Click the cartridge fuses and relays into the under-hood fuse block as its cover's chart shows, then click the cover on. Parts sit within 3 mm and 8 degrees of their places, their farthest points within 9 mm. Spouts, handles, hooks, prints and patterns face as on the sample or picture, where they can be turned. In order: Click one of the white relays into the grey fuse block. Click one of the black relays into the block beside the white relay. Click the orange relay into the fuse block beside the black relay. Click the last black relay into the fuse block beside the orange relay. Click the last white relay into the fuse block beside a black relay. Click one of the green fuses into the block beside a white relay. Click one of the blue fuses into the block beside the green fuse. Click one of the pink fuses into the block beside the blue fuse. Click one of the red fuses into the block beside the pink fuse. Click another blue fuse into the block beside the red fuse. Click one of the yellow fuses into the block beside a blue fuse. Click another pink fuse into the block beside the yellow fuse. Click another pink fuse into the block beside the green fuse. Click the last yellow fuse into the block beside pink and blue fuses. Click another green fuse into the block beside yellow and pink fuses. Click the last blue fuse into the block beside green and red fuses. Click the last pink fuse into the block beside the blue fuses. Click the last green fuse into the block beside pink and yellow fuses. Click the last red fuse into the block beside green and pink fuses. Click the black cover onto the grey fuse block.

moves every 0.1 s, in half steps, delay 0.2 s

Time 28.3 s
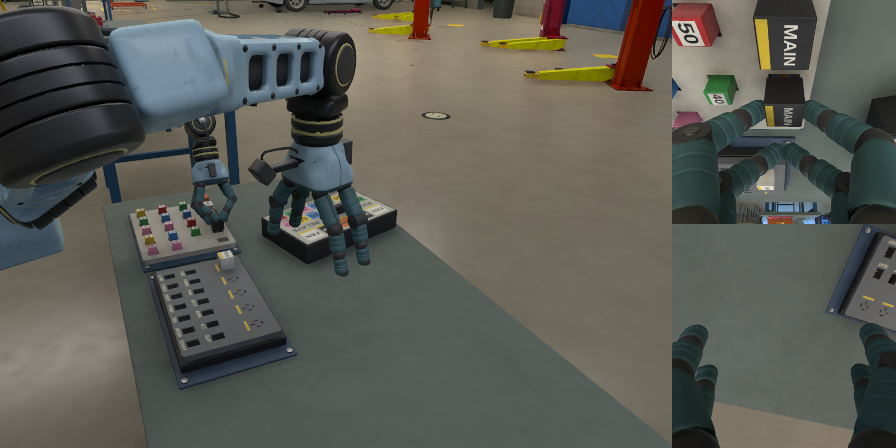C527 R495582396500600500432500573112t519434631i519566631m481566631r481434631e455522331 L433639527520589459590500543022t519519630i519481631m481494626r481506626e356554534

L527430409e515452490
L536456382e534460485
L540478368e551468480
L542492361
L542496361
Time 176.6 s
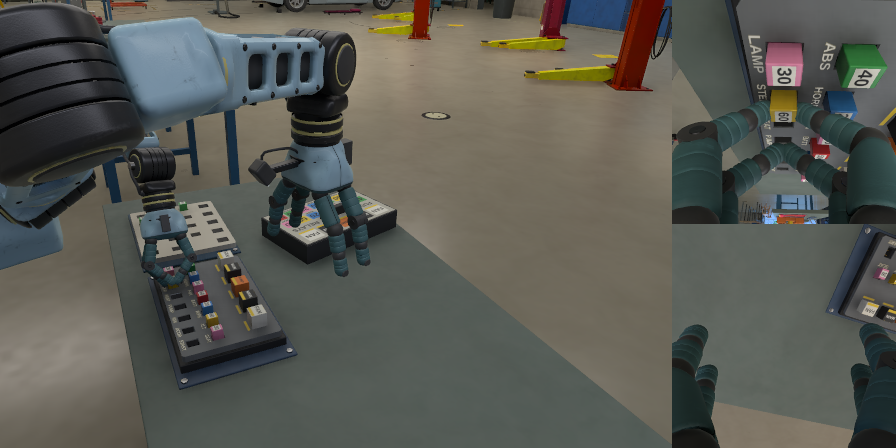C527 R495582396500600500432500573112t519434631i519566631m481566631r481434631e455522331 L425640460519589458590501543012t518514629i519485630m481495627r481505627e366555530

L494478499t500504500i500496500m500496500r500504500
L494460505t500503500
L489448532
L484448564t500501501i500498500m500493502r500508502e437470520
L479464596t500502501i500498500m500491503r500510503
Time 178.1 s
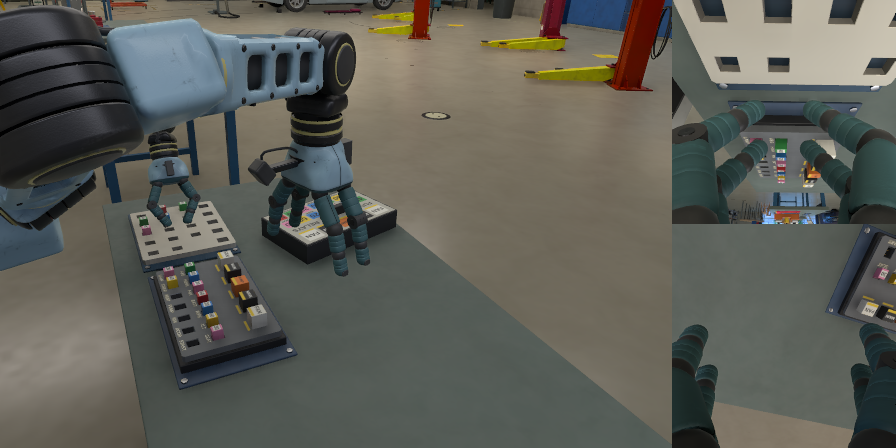C527 R495582396500600500432500573112t519434631i519566631m481566631r481434631e455522331 L415632509519589458590501543028t519522631i519478631m481478631r481522631e334554535

L469508637e498508501
L471510631503500500500
L474512624
L477518608
L480522593
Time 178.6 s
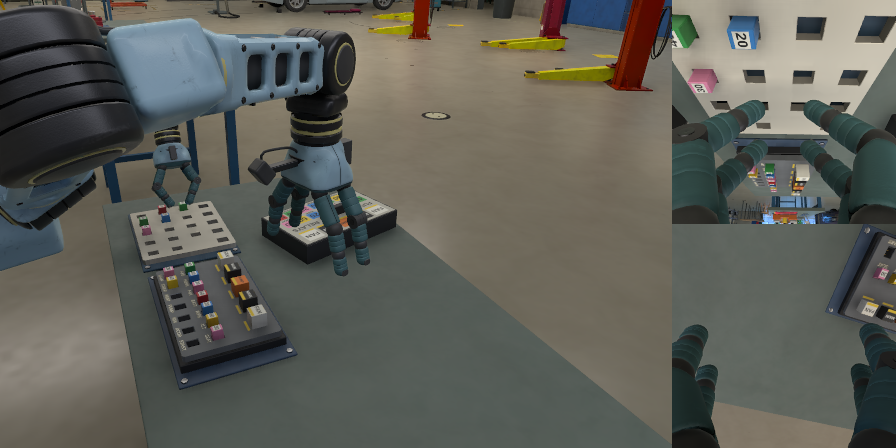C527 R495582396500600500432500573112t519434631i519566631m481566631r481434631e455522331 L409633539519589458590500543028t519522631i519478631m481478631r481522631e332556535

L485526574
L488524556
L492518535
hold
L497504505
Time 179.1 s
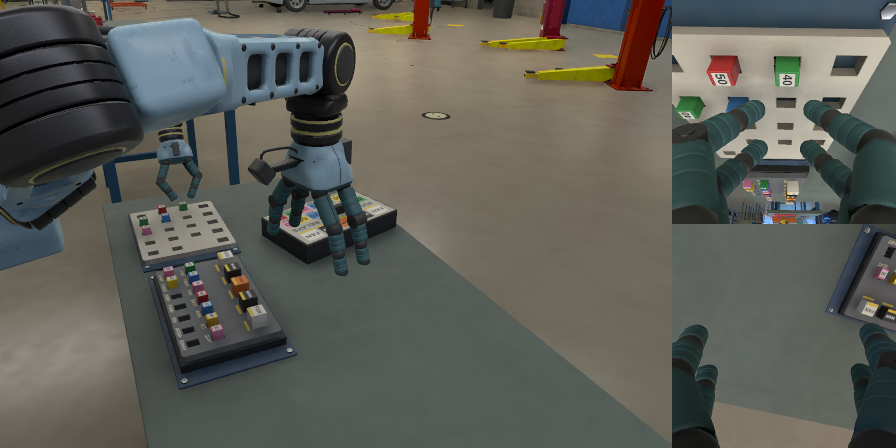C527 R495582396500600500432500573112t519434631i519566631m481566631r481434631e455522331 L406638554519589459590500543028t519522631i519478631m481478631r481522631e337559535

hold
hold
L499508498
L497518500
L497524500
L497524500
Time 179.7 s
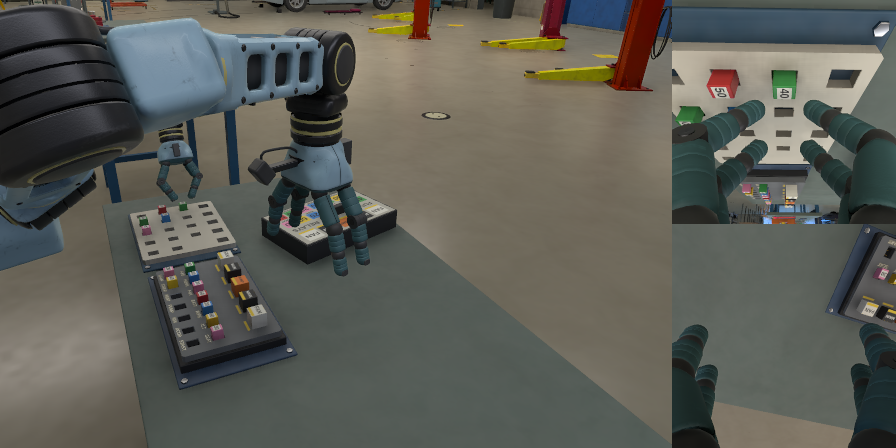C527 R495582396500600500432500573112t519434631i519566631m481566631r481434631e455522331 L405639555519589459590500543028t519522631i519478631m481478631r481522631e338560535

L499520498
L499516498
L499510498
hold
hold
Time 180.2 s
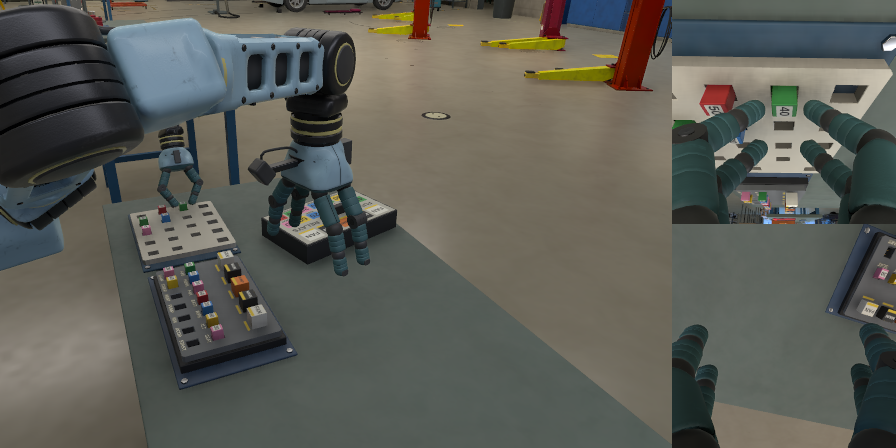C527 R495582396500600500432500573112t519434631i519566631m481566631r481434631e455522331 L405643555519589459590500543028t519522631i519478631m481478631r481522631e339562535

hold
Lt500496500i500504500m500505500r500495500
hold
Lt500496500r500495500
Lt500496500i500504500m500504500r500495500
Lt500496500i500504500m500503500
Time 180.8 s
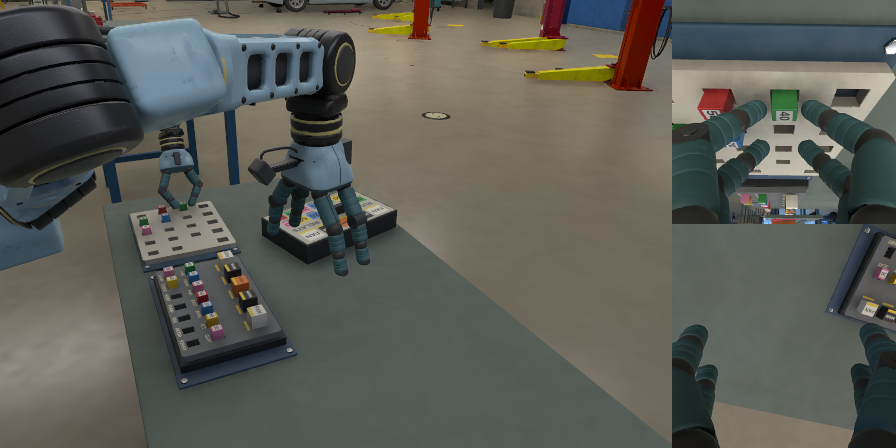C527 R495582396500600500432500573112t519434631i519566631m481566631r481434631e455522331 L405644555519589459590500543022t519519631i519481631m481482631r481518631e339562535

hold
Lt500498499i500503499m500504499r500496499
Lt500495498i500508497m500508497r500492497
L499496498t500493497i500512495m500512495r500488495
L499480498
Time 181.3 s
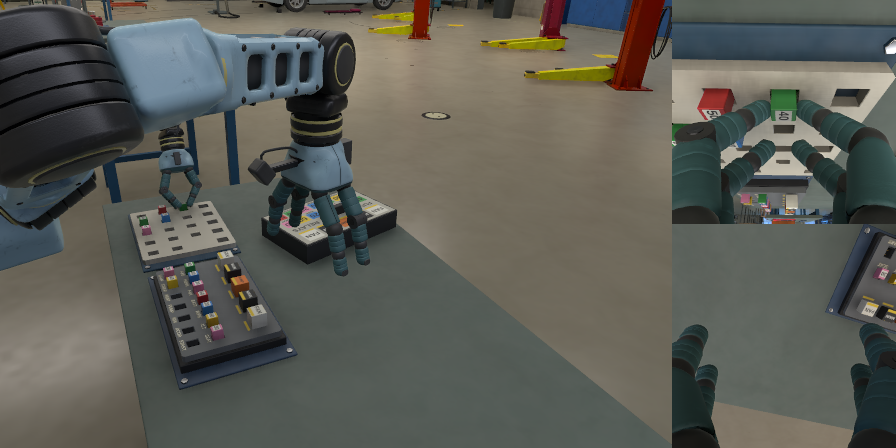C527 R495582396500600500432500573112t519434631i519566631m481566631r481434631e455522331 L405644555519589459590500543016t519516631i519483631m481486631r481514631e339562535

L500460497t500492497i500512496m500507497r500493497
L502434486
L505418471
L511426437
Re503502500 L519444405e465466498
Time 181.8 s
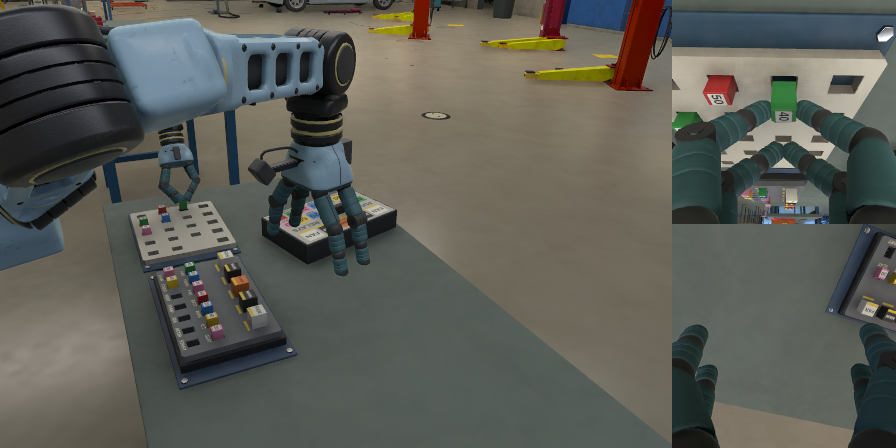C527 R495582396500600500432500573112t519434631i519566631m481566631r481434631e455522331 L405637554519589459590500543014t519515630i519484630m481493628r481506628e336558535

L525466380
L526482369
L528492365
L526498363
L528500362
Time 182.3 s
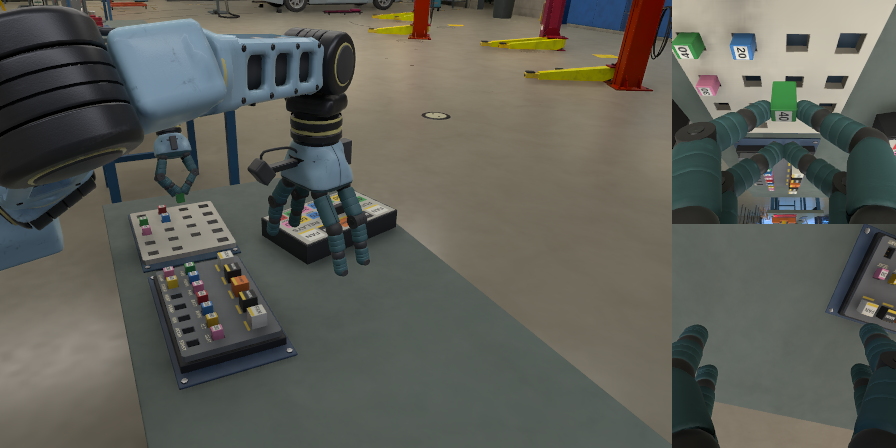C527 R495582396500600500432500573112t519434631i519566631m481566631r481434631e455522331 L410628534519590460590500543014t519515630i519485630m481493628r481506628e330553535

L528500362e530490502
L528500362
L526498363
L525500362
L527500361
